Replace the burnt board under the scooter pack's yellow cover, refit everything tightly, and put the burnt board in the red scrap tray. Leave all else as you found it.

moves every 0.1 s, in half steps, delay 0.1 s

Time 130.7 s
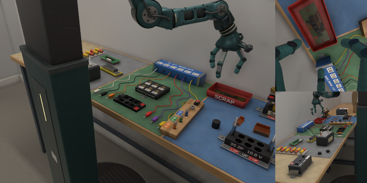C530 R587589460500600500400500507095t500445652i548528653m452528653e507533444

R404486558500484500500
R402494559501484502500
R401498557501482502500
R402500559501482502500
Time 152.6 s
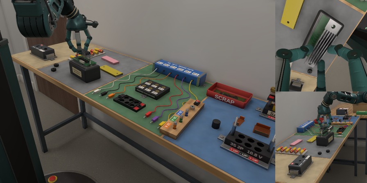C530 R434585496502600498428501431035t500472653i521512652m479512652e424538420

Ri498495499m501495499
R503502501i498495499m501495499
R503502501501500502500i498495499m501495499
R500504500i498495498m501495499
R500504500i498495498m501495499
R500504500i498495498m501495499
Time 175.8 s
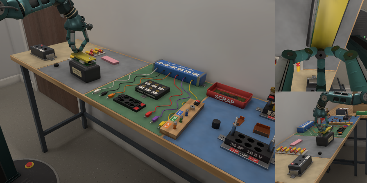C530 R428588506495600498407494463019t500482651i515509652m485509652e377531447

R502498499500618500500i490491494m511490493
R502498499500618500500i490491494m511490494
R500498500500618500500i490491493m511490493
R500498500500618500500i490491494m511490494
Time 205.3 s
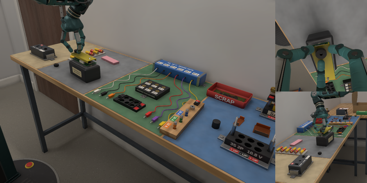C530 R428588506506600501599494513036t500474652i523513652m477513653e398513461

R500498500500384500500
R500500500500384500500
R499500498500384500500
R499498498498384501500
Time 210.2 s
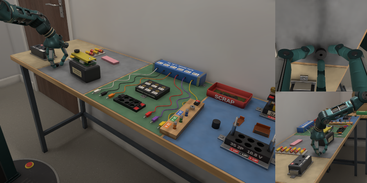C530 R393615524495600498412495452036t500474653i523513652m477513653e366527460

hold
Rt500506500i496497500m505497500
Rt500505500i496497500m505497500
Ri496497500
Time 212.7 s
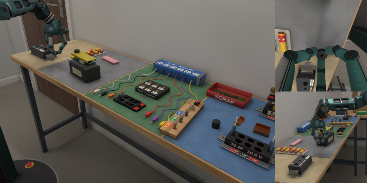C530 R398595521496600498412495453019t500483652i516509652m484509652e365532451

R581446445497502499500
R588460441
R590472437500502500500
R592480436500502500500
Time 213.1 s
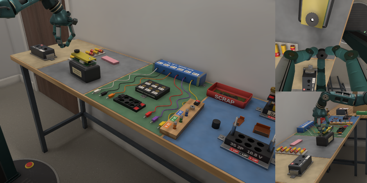C530 R413583511496600498411495454019t500483652i516509652m484509652e370533446

R593486435
R593492437500502500500
R588496441
R579500445499502498500
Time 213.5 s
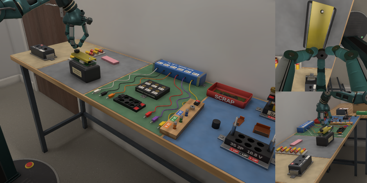C530 R432580497495600498411495455019t500483652i516509652m484509652e377533441

R564504455499502498500
R545508467
R528512481
R515514490
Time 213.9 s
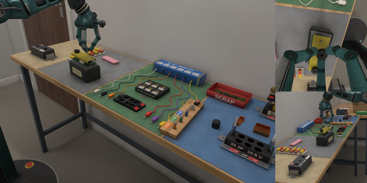C530 R446580488495600498410495456019t500483652i516509652m484509652e383532439

R505510497
hold
hold
hold
R499510498500502500500
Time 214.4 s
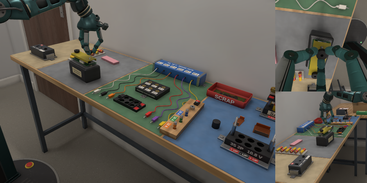C530 R448582487496600498410495456019t500483652i516509652m484509652e384531439

R498518497
R498520497
R500516500
R500510500
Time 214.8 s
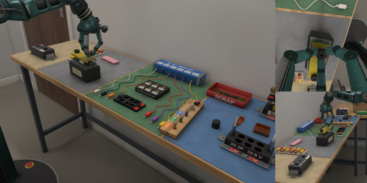C530 R448585486495600498410495457019t500483652i516509652m484509652e383532439

R500508500
R500506500
R500506500
hold
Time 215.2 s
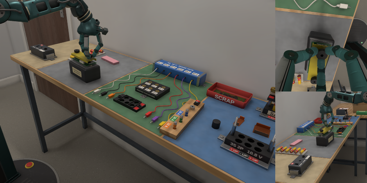C530 R448587486495600498410495457019t500483652i516509652m484509652e383532439

hold
hold
R499500498500546500500t500509496i488493494m512494494
R496500498500592500500i487493493m513493493
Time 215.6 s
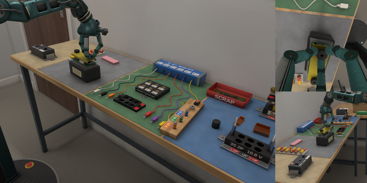C530 R448587486495600498409495459019t500483652i516509652m484509652e383532439

R496500498500616500500t500509495m513493493
R496500498500618500500m513493493
R496500498500618500500t500510495i488493494m513493493
R497500499498618501500m513493493
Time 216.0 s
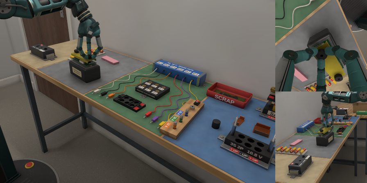C530 R447588486495600502407495536019t500483652i516509652m484509652e385529444

R497500499498618501500
R497500502498618501500
R497500502500618500500
R498498501500618500500
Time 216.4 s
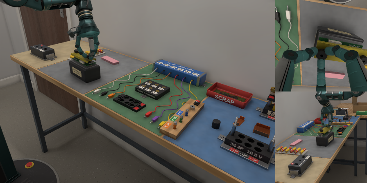C530 R447588486499600505464495593019t500483652i516509652m485509652e393521453

R498498501501618502500
R499500503501618502500
R499498503501618502500
R499498503501618502500
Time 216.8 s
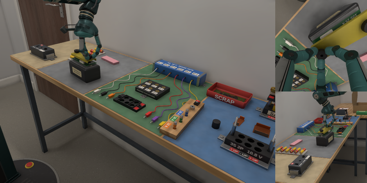C530 R447588486503600504545495589019t500483652i516509652m485509652e404510458

R501500502503618501500
R502500503503618501500
R502498503503618501500
R504500502503618501500
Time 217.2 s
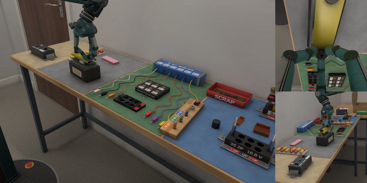C530 R447588486505600500596495528019t500483652i516509652m485509652e410506456

R503500501502618499500
R503500501502618499500
R503500501502618499500
R504500499503618498500
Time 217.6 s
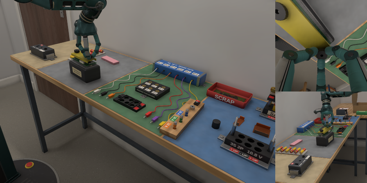C530 R447588486504600496586494449019t500483652i516509652m485509652e405516447

R503500498503620498500
R503500498502620499500
R503500498501618497500
R502500496501618497500
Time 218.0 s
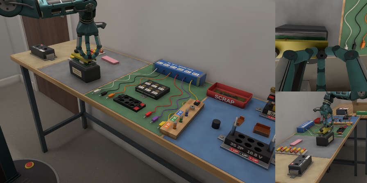C530 R447588487500600494519494402019t500483652i516509652m485509652e395526439

R501500494501618497500
R501500497501612497500t500507497i491494495m509495495
R501500497501574497500t500503499i497498499m503498499
R499498496501528497500t500499500i501500500m499500500
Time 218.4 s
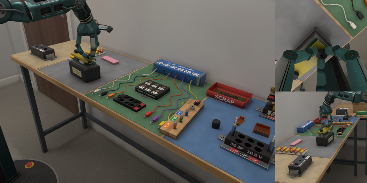C530 R447588487496600495444494417019t500483652i516509652m484509652e386531437

R498500497499464498500t500499500i501501500
R498500497499414498500t500498500i502501500m499501500
R501500497500386500500i502501500m498501500
R502500499500382500500t500495499i505503500m495503500
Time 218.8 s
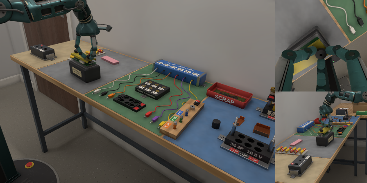C530 R447588486499600494474494404024t500480653i518510652m483510652e386531437

R501500502500382500500t500494499m495503500
R500500500500382500500t500494499
R501498502501382502500t500498500
R500498500501382502500
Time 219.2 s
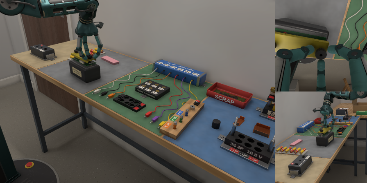C530 R447588486503600495554494416035t500473652i522513652m478513652e396525440

R500498500500382500500t500501501
R500500500500382500500
R501498502498382501500
R500498500498382501500
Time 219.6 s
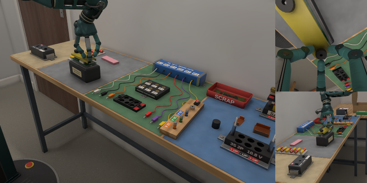C530 R447588486506600499598494483035t500474652i523513652m478513652e406515448

R500498500498382501500
R498500501500382500500
R498498501500382500500
R497500499498384501500
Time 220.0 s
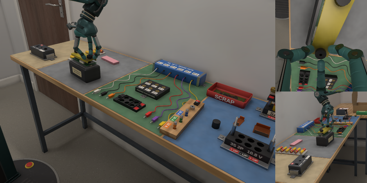C530 R447588486505600503578494562035t500474653i523513652m478513652e410505457

R500500500498382501500
R500502500500382500500
R499500498500382500500
R499500498499382498500
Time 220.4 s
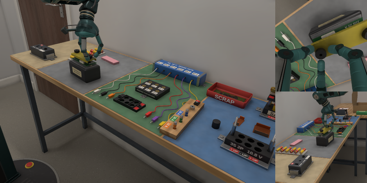C530 R447588486500600506507494600035t500474653i523513652m478513652e402511458

R499500498499382498500
R499500498499382498500
R499500498500382500500
R500500500500384500500
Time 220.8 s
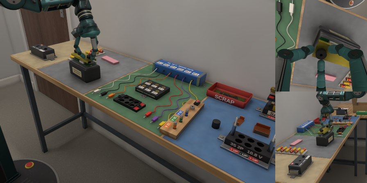C530 R447588486497600504431495572035t500474653i523513652m478513652e391523452

R500500500500384500500
R499500498499390498500
R501500497499428498500
hold
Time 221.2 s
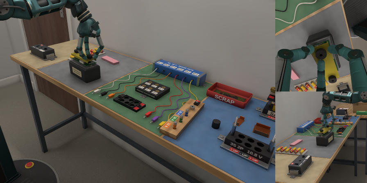C530 R447588486495600500400495502035t500474653i523513652m478513652e384530443

R500500500500496500500
hold
Rt500503500i498499500m502499500
Rt500505500i493496500m507496500
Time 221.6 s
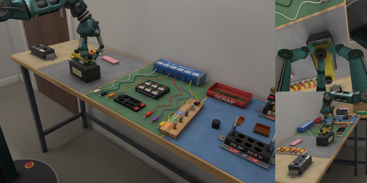C530 R447588486495600499400495497035t500474653i523513652m478513652e383531442

Rt500505500i492495500m504498500
Rt500505500i496498500m504498500
Rt500505500i496498500m504498500
Rt500502499i497498499m503498499
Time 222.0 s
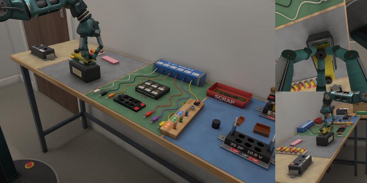C530 R447588486495600499400495497022t500480653i517510653m483510652e383531442

Rt500505497i493496496m507496496
Rt500506496i491495495m508495495
R500500500500508500500i491495495
R500500500501546502500m508495496
R500500500501588502500
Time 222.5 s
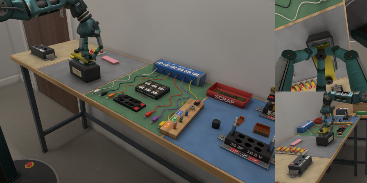C530 R447588486495600500400495502020t500481651i515509652m484509652e383531442

R500500500500612500500t500506498m509495496
R501498502499616498500t500507497i490494495m510494495
R501498502500616500500t500508497i489493494m512493494
R501500502500618500500i488493494
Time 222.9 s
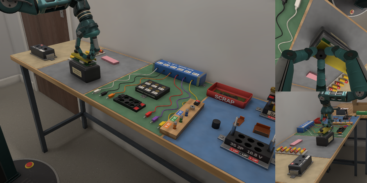C530 R447588486496600503423494564020t500481651i515509652m484509652e389525449

R500500500500618500500
R500498500500618500500
R501498502501618502500t500508496
R501500502501618502500
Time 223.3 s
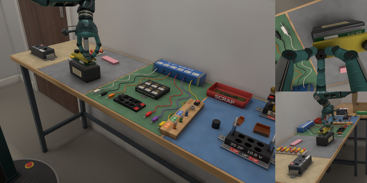C530 R447588486501600505505495600019t500482652i515509652m484509652e398515457

R502498499501618502500
R500498500501618502500
R500498500501618502500
R502500499503618501500
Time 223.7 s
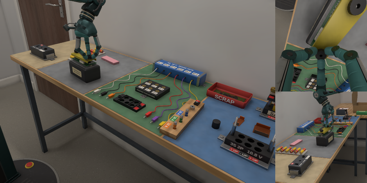C530 R447588486504600503570495572019t500482651i515509652m484509652e409505459

R502500499503618501500
R500498500502618499500
R500500500502620499500
R500500500503618501500
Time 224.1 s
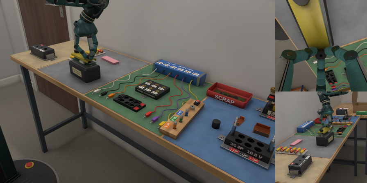C530 R447588486506600498599494487019t500482651i515509652m484509652e408511451

R500500500503618501500
R500500500503618501500
R499500498503620498500
R499498498503620498500
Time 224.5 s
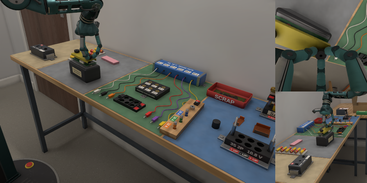C530 R447588486502600494558494419019t500482651i515509652m484509652e401521443

R499500498502620499500
R500500500502618499500
R500500500501618497500
R500498500502612496500t500506498i491494496m509495496
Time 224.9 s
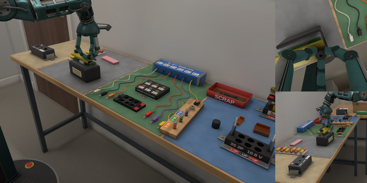C530 R447588486498600494489493401019t500481651i515509652m485509652e390529438

R498498501502576496500t500502500i497498499m503498499
R498498501501528497500t500499500i501500500m499500500
R498500501500464500500i501501500
R498500501500412500500t500498499i501501499m498501499
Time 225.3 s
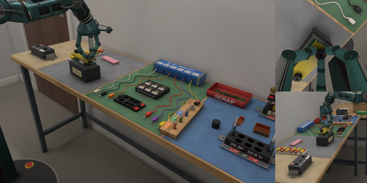C530 R447588486496600495441494419022t500480652i516509652m484510652e385532437

R500500500502386499500t500498499i502501499
R501500502502382499500t500496500i503502500m496502500
R501500502502382499500t500498500i503502500
R503498501502382499500
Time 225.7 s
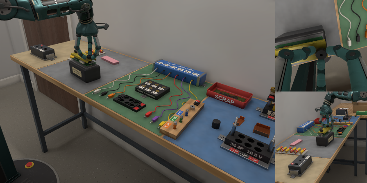C530 R447588486501600494515494401028t500477651i519511652m481511651e391528438

R502498499500382500500t500499500i502501500m498501500
R500498500500382500500t500498501i502501501m498501501
R500500500498382501500
R500500500498382501500
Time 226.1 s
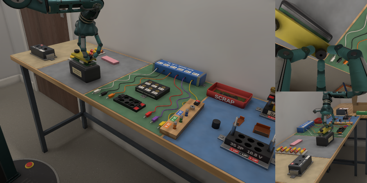C530 R447588486505600497583494445033t500475652i521512652m479512652e401520443

R500498500500382500500i501501500m499501500
R498498501501384502500t500499500
R500498500498384501500
R500498500498382501500
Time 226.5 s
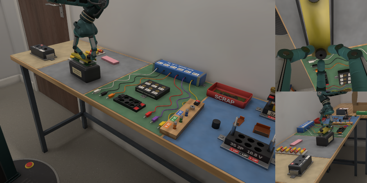C530 R447588486506600502597494524035t500474652i523513653m477513652e409509453

R498500501500382500500
R498500501500382500500
R499500498500382500500
R499500498499382498500
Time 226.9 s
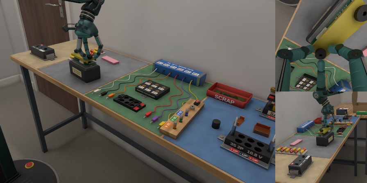C530 R447588486502600505547494588036t500473652i523513653m477513652e407507459

R499500498499382498500
R500500500499382498500
R500500500500382500500
R497500499500382500500
